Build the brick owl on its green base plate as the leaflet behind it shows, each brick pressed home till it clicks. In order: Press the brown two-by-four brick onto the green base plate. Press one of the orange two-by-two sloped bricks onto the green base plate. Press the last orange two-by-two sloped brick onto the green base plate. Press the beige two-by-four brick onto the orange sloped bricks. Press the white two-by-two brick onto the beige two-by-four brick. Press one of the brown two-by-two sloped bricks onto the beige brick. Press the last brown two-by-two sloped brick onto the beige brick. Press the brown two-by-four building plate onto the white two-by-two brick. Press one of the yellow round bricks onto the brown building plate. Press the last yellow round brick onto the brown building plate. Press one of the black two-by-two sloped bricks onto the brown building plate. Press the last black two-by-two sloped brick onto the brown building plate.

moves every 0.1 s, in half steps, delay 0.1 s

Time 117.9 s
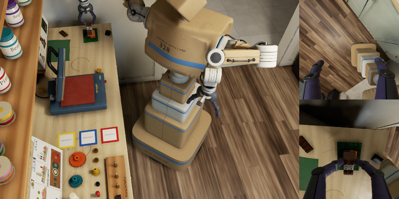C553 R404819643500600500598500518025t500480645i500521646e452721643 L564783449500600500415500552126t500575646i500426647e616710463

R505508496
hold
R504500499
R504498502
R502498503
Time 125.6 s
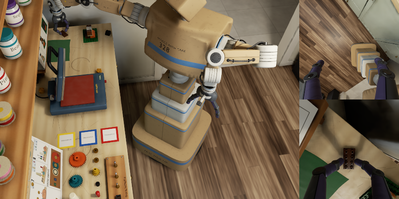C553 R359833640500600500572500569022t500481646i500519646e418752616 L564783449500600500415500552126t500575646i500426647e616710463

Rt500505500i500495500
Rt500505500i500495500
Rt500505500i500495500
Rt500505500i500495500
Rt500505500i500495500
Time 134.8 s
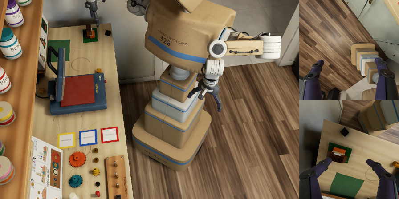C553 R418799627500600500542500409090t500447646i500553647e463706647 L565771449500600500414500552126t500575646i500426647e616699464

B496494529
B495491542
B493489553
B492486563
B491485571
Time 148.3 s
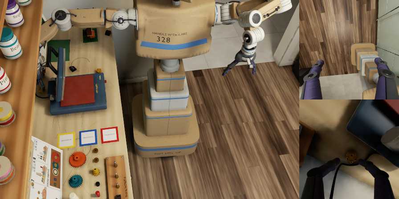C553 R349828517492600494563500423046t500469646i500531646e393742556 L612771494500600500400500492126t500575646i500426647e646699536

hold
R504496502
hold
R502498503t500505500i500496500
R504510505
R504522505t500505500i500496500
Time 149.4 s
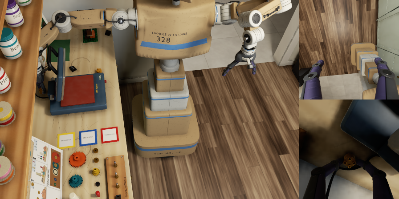C553 R350833517492599494563500422029t500478646i500524646e393744555 L612771494500600500400500492126t500575646i500426647e646699536

Rt500511496i500484495
Rt500521490i500467485
R502494503t500529485i500457476
R504482505i500459477
R500470507t500528486i500458477
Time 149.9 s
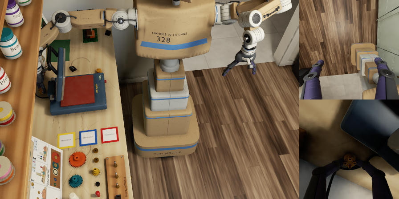C553 R350832517492599494563500422025t500481645i500522645e393743555 L612771494500600500400500492126t500575646i500426647e646699536

R494470522501496502500
R487476537505488504500
R485486544510476503500
R485490544512464503500
R490494537514456505500
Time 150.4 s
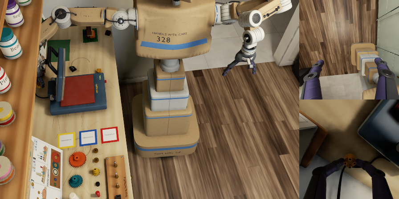C553 R346828525490600498575506434025t500481645i500522645e394739557 L612771494500600500400500492126t500575646i500426647e646699536

R494492529514454505500
R500490523511456502500
R503490520508456501500e500492507
R508490521508454501500
R510490520508454501500
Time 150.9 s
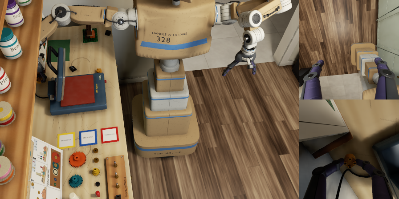C553 R345826530488599503595513471025t500481645i500522645e394735560 L612771494500600500400500492126t500575646i500426647e646699536

R514492519506454501500
R516494515503454500500
R519492516503452500500
R522494516503450500500
R528498517501448502500
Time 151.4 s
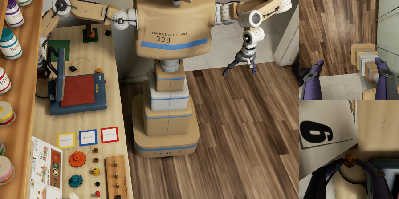C553 R350826535485599501597514519025t500481645i500522645e395727565 L612771494500600500400500492126t500575646i500426647e646699536

R536502518498446504500
R544502522496452505500
R550502527496460505500
R554500532494476502500
R559500539489494496500
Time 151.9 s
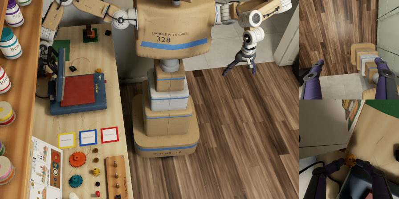C553 R361827540482598493585519550025t500481645i500522645e399718575 L612771494500600500400500492126t500575646i500426647e645699536

R561500542482516486500
R558500541477536480500
R550500540478548474500
R545496541483552470500
R544484542498546474500
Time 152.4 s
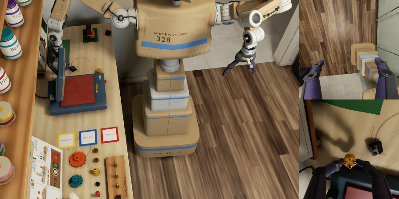C553 R375827550495598480598509518025t500481645i500522645e405716590 L612771494500600500400500492126t500575646i500426647e645699536

R546472545513536480500e519480518
R537458553518522487500e525466514
R521454554513512490500e527462510
R510468537508506494500
R505486516
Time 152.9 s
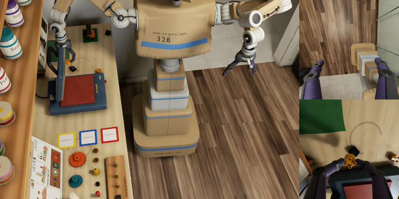C553 R383819562503599490600497498025t500481645i500522645e411708594 L612771494500600500400500492126t500575646i500426647e645699536

hold
hold
hold
R501496502 B502504493
B506511480
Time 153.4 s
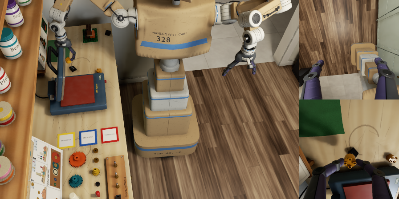C553 R383819563504599490600496497025t500481645i500522645e412708595 L611771494500600500400500493126t500575646i500426647e646699535

B510519465
B515526452
B518531441
B521535433
B523539426
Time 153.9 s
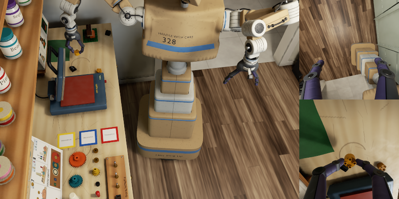C553 R397819584502599490598496479025t500481645i500522645e431708609 L610771474500600500401500511126t500575646i500426647e651699508

B524540423
B524539425
B523537430
B519532438
B515526450
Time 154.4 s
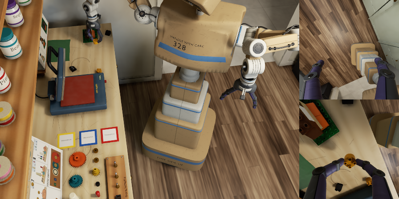C553 R424818607499599490589496455025t500481645i500522645e462708623 L601772446500600500407500536126t500575646i500426647e649699470

B512521461
B507513476
hold
hold
hold
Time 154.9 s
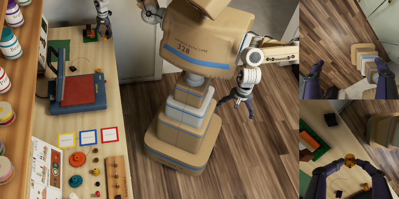C553 R432819613498599490585496448025t500481645i500522645e473708626 L596771439500600500410500543126t500575646i500426647e646699458

hold
hold
hold
hold
hold
R494486509
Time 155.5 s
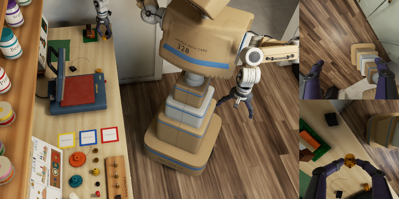C553 R432819613498599490586496448025t500481645i500522645e473708626 L596771439500600500410500543126t500575646i500426647e646699459

R484476519501502502500
R464474539501504502500
R445478561501506502500
R431482574500506503500
R424482579501506504500
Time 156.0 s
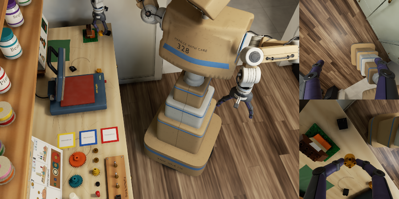C553 R420814625497599490584497445025t500481645i500522645e469709624 L596771439500600500410500543126t500575646i500426647e646699459

R426484578502508503500
R434488572502508503500
R451498554502506503500
R469506535502504503500
R486506518502502503500
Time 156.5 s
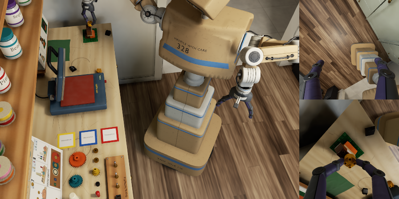C553 R405813640495599491581499441025t500481645i500522645e458718621 L596771439500600500410500543126t500575646i500426647e647699459

R498500507
hold
hold
hold
hold
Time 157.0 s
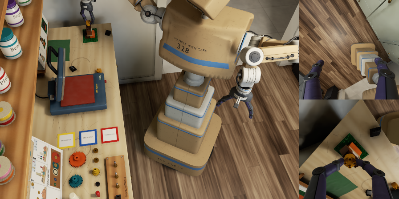C553 R404813641494599492580500440025t500481645i500522645e458719622 L596771439500600500410500543126t500575646i500426647e647699459

R500504500500502500500
R498510501
R500510503500502500500
R501506504
R501500502
R499498498
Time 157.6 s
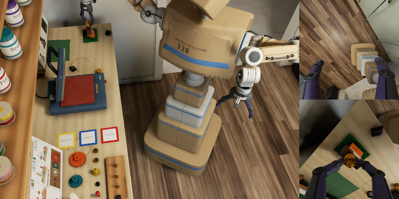C553 R404815642494599492579500439025t500481645i500522645e457721622 L596771439500600500410500543126t500575646i500426647e647699459

R500498497
R505498496
R507498500
R507498502
R504498505
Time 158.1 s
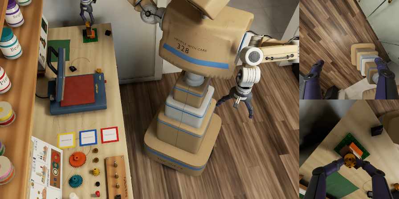C553 R404815641494599492579500439025t500481645i500522645e457721622 L596771439500600500410500543126t500575646i500426647e646699459

R502498506
R501498502
R502500499
R502508499
R502514499
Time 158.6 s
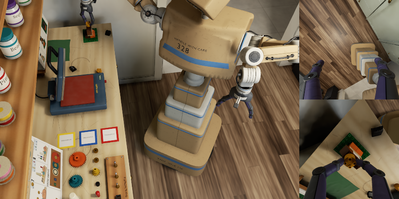C553 R404816641494599492579500439025t500481645i500522645e457721622 L596771439500600500410500543126t500575646i500426647e646699459

R502518499
R502518499
R502518499
hold
hold
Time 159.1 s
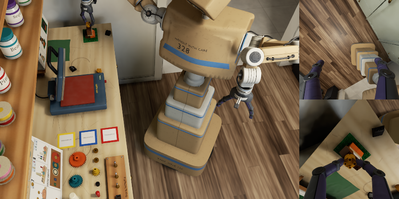C553 R404817641493599492579500439024t500481645i500522645e456722622 L597771439500600500410500543126t500575646i500426647e646699459

R502506499t500522491i500468486
R502498499t500508498i500488497
R502498499t500499500i500501500
R502494499t500497500i500502500
R502480499t500495500i500504500
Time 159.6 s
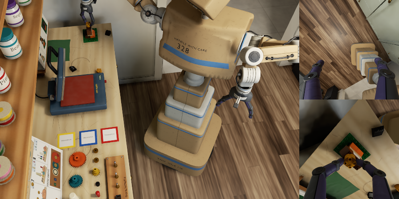C553 R404816641494600492579500439029t500479645i500525646e457721622 L596771439500600500410500543126t500575646i500426647e646699459

R504464495t500489500i500508500
R513454473500494500500t500490501i500509501
R519456446500488500500i500505501
R526478418503484500500i500501501
R530504403503482500500
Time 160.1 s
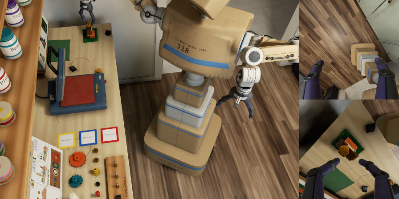C553 R407808631494600493584501445048t500468646i500533647e461711620 L596771439500600500410500543126t500575646i500426647e647699459

R530518396502482499500
R531520395502482499500
R531520395502482499500
R532520396502482499500
R531520395502480499500
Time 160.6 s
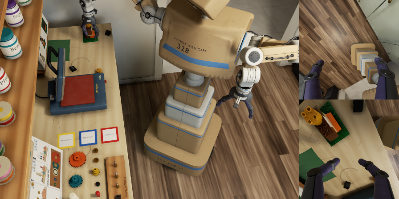C553 R414814603496600495592502460047t500468646i500532647e460708616 L596771439500600500410500543126t500575646i500426647e646699459

R531520397503480498500
R531520395502482496500
R531520395500482497500
R531520395502482499500
R531522395502482499500
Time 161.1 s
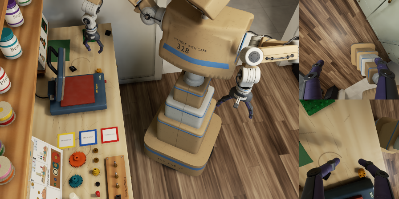C553 R421820575498600498597501476047t500468646i500532647e451713608 L596771439500600500410500543126t500575646i500426647e647699459

R532522399502482499500
R528520410502482499500
R521520434502484499500
R513520460502490499500
R508514481
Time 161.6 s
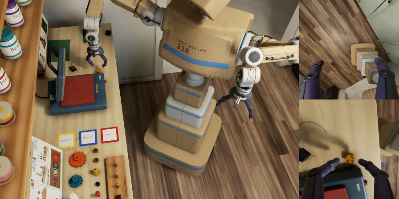C553 R427826555500600500599500490047t500468646i500532647e440727599 L596771439500600500410500543126t500575646i500426647e647699459

R505504496500498500500
hold
hold
R503510500t500505500i500495500
R503526500
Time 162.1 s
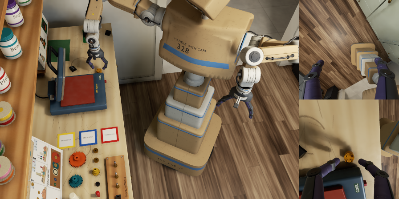C553 R428829554500600500600500491043t500470646i500530647e439730599 L596771439500600500410500543126t500575646i500426647e647699459

R501528502t500505500i500495500
R501520502t500506500i500495500
R504510502t500505500i500495500
R504502502t500505500i500495500
Rt500506500i500495500
